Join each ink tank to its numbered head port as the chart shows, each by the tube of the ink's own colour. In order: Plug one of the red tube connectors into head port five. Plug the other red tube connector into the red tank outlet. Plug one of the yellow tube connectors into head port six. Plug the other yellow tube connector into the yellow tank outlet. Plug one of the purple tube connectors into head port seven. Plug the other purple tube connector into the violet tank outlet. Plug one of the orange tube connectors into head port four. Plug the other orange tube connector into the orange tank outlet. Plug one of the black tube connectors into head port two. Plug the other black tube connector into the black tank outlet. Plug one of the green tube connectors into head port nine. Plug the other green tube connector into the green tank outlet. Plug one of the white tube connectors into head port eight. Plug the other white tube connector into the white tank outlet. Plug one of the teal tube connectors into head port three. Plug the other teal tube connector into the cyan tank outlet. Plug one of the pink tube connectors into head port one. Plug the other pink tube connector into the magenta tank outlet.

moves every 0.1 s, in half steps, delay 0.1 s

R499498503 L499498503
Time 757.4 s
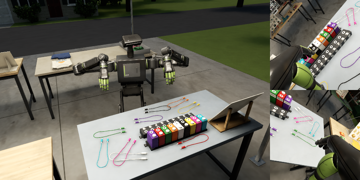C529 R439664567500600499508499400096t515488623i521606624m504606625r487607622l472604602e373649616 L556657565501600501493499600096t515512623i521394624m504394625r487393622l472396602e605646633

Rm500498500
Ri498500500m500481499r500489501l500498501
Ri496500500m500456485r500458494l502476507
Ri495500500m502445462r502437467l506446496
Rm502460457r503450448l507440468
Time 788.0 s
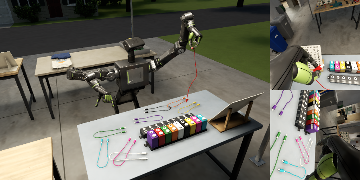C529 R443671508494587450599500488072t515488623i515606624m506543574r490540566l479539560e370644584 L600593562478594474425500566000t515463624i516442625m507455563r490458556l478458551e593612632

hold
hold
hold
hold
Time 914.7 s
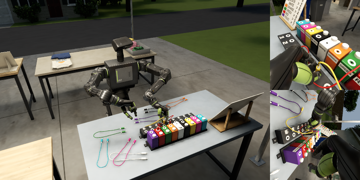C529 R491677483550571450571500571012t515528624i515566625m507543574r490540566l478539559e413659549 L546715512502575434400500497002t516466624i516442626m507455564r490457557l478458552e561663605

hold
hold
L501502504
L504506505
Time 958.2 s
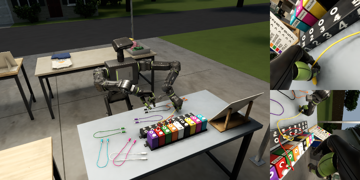C529 R522669497550571449571500570012t515528624i515566625m507543574r490540566l478539559e431653551 L581728561519597516436500577000t514457624i520449626m507455563r490457556l478458551e589660641

hold
hold
hold
hold
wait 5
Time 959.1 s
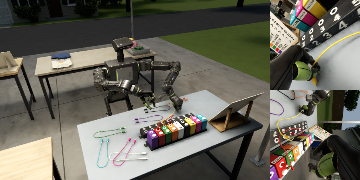C529 R522669497550571449571500570012t515528624i515566625m507543574r490540566l478539559e431653551 L581728561519597516436500577000t514457624i520449626m507455563r490457556l478458551e589660641

hold
L504500505499506498500
L512500510499512498500
L520502514500518500500
L524502512500522500500
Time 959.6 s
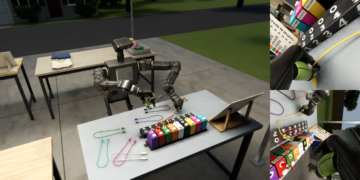C529 R522669497550571449571500570012t515528624i515566625m507543574r490540566l478539559e431653551 L584728563520597515441500581000t514457624i520449626m507455563r490457556l478458551e590660643

L521502511500520500500
L516502509500516500500
hold
L501498502
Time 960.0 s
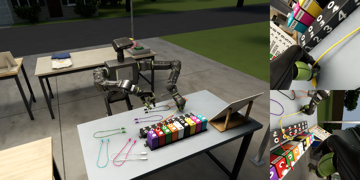C529 R522669497550570449571500570012t515528624i515566625m507543574r490540566l478539559e431653551 L588730564522597512452500588000t514457624i520449626m507455563r490457556l478458551e592661650

hold
hold
Lt502484494
Lt502491496i499510495m500501502r500501502l500501501
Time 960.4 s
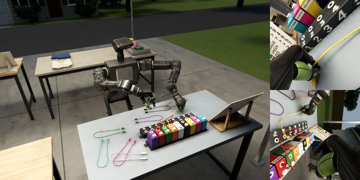C529 R522669497550571449571500570012t515528624i515566625m507543574r490540566l478539559e431653551 L588730564522597512452500588000t514457624i520449626m507455563r490457556l478458551e592661651

Lt501505499i497497499m500501506r500502505l501502506
Lt501514500i496486500m500502508r500504507l501502505
Lt500514500i497485500m500501508r500502507
Lm500500506l500500502
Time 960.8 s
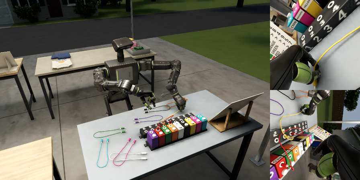C529 R522669497550571449571500570012t515528624i515566625m507543574r490540566l478539559e431653551 L588730564522597512452500588001t515466624i517442625m507457570r490460562l479461556e592661651

Lt500504500i499495500m500500502r500499503
Lm500499501r500500502l500500502
hold
Ll500500502
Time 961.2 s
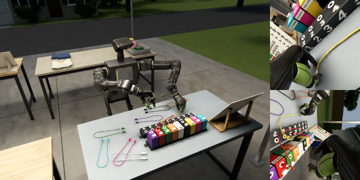C529 R522669497550571449571500570012t515528624i515566625m507543574r490540566l478539559e431653551 L588730564522597512452500588013t515473624i515434625m507456574r490460566l478461558e592661651

hold
hold
hold
Ll501500500
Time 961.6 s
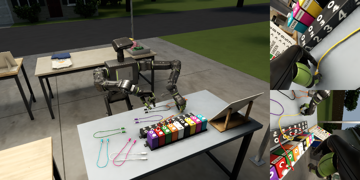C529 R522669497550571449571500570012t515528624i515566625m507543574r490540566l478539559e431653551 L588730564522597512452500588013t515473624i515434625m507456574r490460566l478461559e592661651

L498494501
L498480501
L496466501
L494464502502494495500
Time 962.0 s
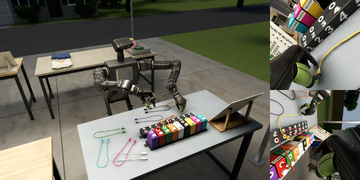C529 R522669497550571449571500570012t515528624i515566625m507543574r490540566l478539559e431653551 L589727564522597512452500588013t515473624i515434625m507456574r490460566l479461559e592661651

L494468502505488490500
L492474501510482486500
L490480502513476484500
L490482502514474482500
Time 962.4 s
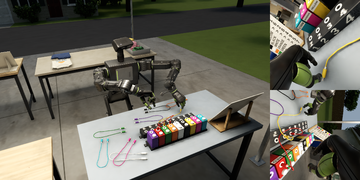C529 R522669497550570449571500570012t515528624i515566625m507543574r490540566l478539559e431653551 L588721565528594519443500582013t515473624i515434625m507456574r490460566l479461559e591658647

L490482502514476482500
L492482501515476484500
L493484503516476485500e469484441
L493484503512478487500e473488450
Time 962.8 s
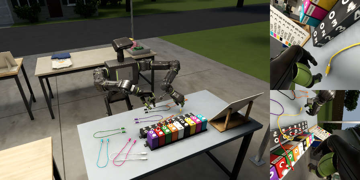C529 R522669497550571449571500570012t515528624i515566625m507543574r490540566l478539559e431653551 L587718566534587535429500570013t515473624i515434625m507456574r490460566l479461559e586655635

L492486501509484490500
L494494502507492495500
hold
hold
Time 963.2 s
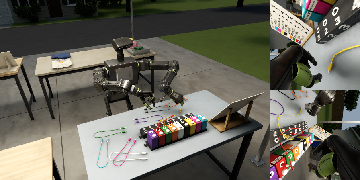C529 R522669497550571449571500570012t515528624i515566625m507543574r490540566l478539559e431653551 L586715566535583544422500563013t515473624i515434625m507456574r490460566l479461559e582654628

hold
hold
L503500501501490497500
L507504502505480496500
L509508501507472497500
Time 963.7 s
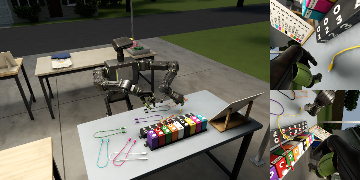C529 R522669497550570449571500570012t515528624i515566625m507543574r490540566l478539559e431653551 L587716566534582546419500559013t515473624i515434625m507456574r490460566l479461559e581654627

L511510500507466495500
L511510502509464495500
L511510502509466496500e467510459
L508512503507472497500e469504464
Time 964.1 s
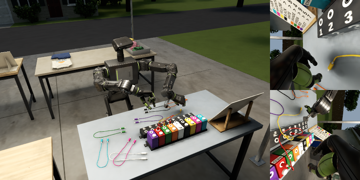C529 R522669497550571449571500570012t515528624i515566625m507543574r490540566l478539559e431653551 L589718567523578559407500536013t515473624i515434625m507456574r490460566l479461559e576657620

L505512502504482499500e477504474
L503508501502490499500
hold
hold
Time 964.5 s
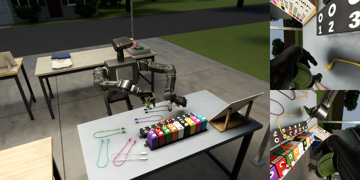C529 R522669497550571449571500570012t515528624i515566625m507543574r490540566l478539559e431653551 L590721567516575564403500524013t515473624i515434625m507456574r490460566l479461559e572658615

hold
L500514500
L501532497497502499500
L501536497
L500530500
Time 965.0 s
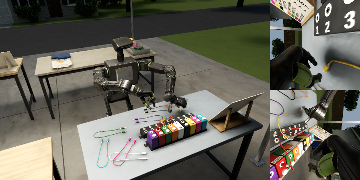C529 R522669497550570449571500570012t515528624i515566625m507543574r490540566l478539559e431653551 L591725566516576563403500525013t515473624i515434625m507456574r490460566l479461559e571660614

L498524501
L498520501
L498510501
hold
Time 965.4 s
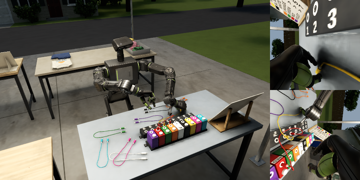C529 R522669497550571449571500570012t515528624i515566625m507543574r490540566l478539559e431653551 L591731566517576563403500525013t515473624i515434625m507456574r490460566l479461559e571664613

hold
L496502501
L496504501
hold
Lt502501500
hold
Lt502501501
Li500501500
L498500501t503501501
L499498503
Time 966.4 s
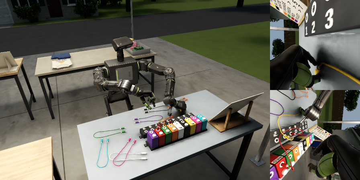C529 R522669497550570449571500570012t515528624i515566625m507543574r490540566l478539559e431653551 L591731566517576563403501525012t514472624i515433625m507456574r490460566l479461559e570664613

L497496503
Lt504502500
hold
hold
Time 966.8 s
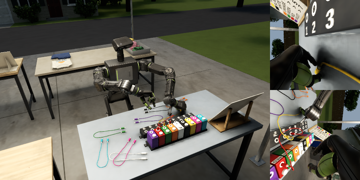C529 R522669497550571449571500570012t515528624i515566625m507543574r490540566l478539559e431653551 L591731566517576563403500525013t515473624i515434625m507456574r490460566l479461559e571664613

Lt501496500i500505500
Lt500495500
Li501505500
Lt500495500i501505500
Lt500495500i501505500
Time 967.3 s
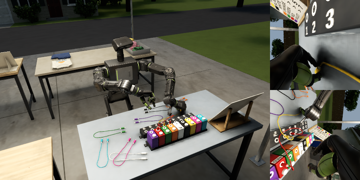C529 R522669497550570449571500570012t515528624i515566625m507543574r490540566l478539559e431653551 L590731566517576563403500525007t515469624i515439625m507456574r490460566l479461559e571664613

Lt500495500i500505500
Lt500497500
Lt501494498i501507498r500500499
Lt501489496i502511495m500500497r500500497l500500498
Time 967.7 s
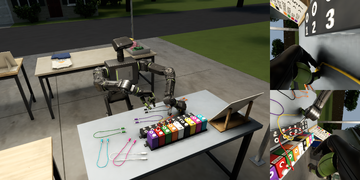C529 R522669497550570449571500570012t515528624i515566625m507543574r490540566l478539559e431653551 L591731566517576563403501525002t515466625i516441626m507456574r490460566l479461559e571664613

Lt501487496i502513495
Lt500493497i501507497m500500497r500500497l501500497
Lt501494498i501506498m500500497r500500497
Lm500500497r500500497l500500498
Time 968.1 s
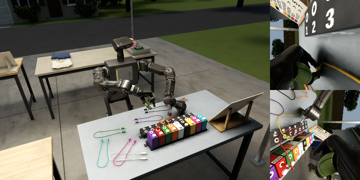C529 R522669497550570449571500570012t515528624i515566625m507543574r490540566l478539559e431653551 L590731566517576563403500525001t515465624i516443625m507456571r490460563l479461557e571664613

Lm500500497r500500497l500500498
hold
Lm500500497r500499498l500499498
hold
hold
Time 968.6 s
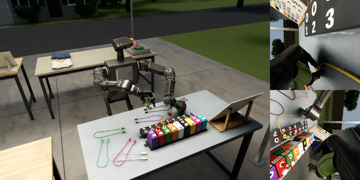C529 R522669497550570449571500570012t515528624i515566625m507543574r490540566l478539559e431653551 L590731566517576563403500525001t515466624i516442625m507456566r490460559l479460553e571664613

L499478503m500500499r499499499l500499499
L498456501498500501500
L497442497493502503500e508466510
L495442491484504504500r500499499e513464517
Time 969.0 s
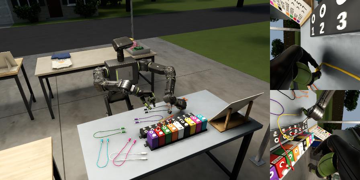C529 R522669497550571449571500570012t515528624i515566625m507543574r490540566l478539559e431653551 L590725566517577562403500526001t515466624i516442625m507456565r490459558l478459552e571662614

L492450486475504507500e518466525
L491460482467504510500
L490466480466506511500
L490466480466506511500
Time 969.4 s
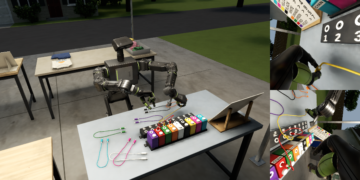C529 R522669497550570449571500570012t515528624i515566625m507543574r490540566l478539559e431653551 L589716561514588545404500529001t515466624i516442625m507456565r490458557l478459552e576654620

L490466480466506511500
L490468480466506511500
L490466480466504511500
L490466480464504513500
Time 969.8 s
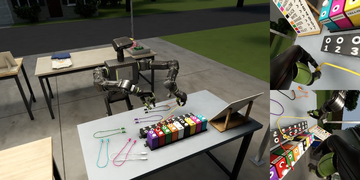C529 R522669497550571449571500570012t515528624i515566625m507543574r490540566l478539559e431653551 L587710556507598519406500533001t515466624i516442625m507456565r490458557l478459552e581652628

L490470480466506513500
L490470480466506513500
L490470480466506513500
L492470479466506513500
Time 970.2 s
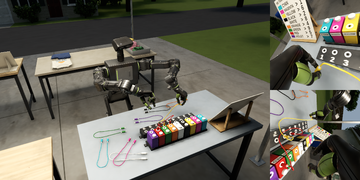C529 R522669497550571449571500570012t515528624i515566625m507543574r490540566l478539559e431653551 L585703550497600494407500537001t515466624i516442625m507456565r490458557l478459552e585652636

L490470480467506515500e514506531
L490470480467506515500e513504534
L492470479465506515500t500492498i501507498
L492472479467506515500m500500499r500499500
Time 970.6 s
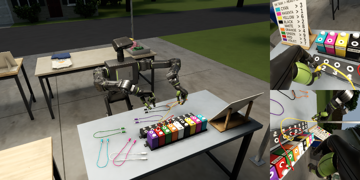C529 R522669497550571449571500570012t515528624i515566625m507543574r490540566l478539559e431653551 L583697544486594470409500542001t515466624i516442625m507456565r490458557l478459552e589653643

L492470479467506515500t500493498i501506498
L490472480467506515500
L490472480466506517500i501507498
L490474480468506516500
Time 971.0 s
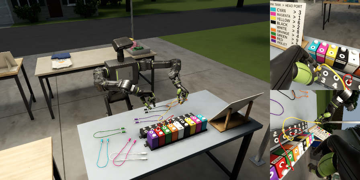C529 R522669497550571449571500570012t515528624i515566625m507543574r490540566l478539559e431653551 L581691538474582449411500546001t515465624i516442625m507456564r490457557l478459552e591657649

L490476480471504515500t501492498
L492478484475504514500t501493498
L495486491484502508500
hold
